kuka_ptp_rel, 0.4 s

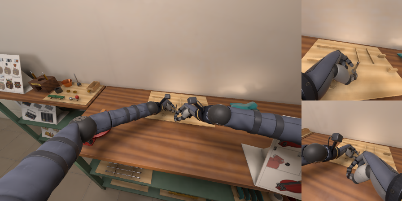R joints 83 61 -95 123 43 -46 103, 526 -135 117, 9 56 -82, 99 -17 0, 6, tips 16 31 124, 16 60 126, 7 45 63, -10 43 56, -22 42 51. L joints 69 7 -90 63 40 -24 100, 665 -155 38, 3 -76 -65, -100 -3 0, 13, tips 15 -27 124, 15 -66 125, 6 -44 74, -10 -40 66, -21 -39 60. Torso joints 699. Base. Head 0 40. Camera 135 0 560, 76 0 -65, 0 -100 0

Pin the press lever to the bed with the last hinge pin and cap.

R: PTP_REL {A1 0.00, A2 0.04, A3 0.00, A4 -0.01, A5 0.03, A6 0.05, A7 -0.04}
R: GRIP(0.0)
L: PTP_REL {A1 -0.62, A2 -1.30, A3 0.12, A4 -1.69, A5 -0.48, A6 0.45, A7 -0.12}
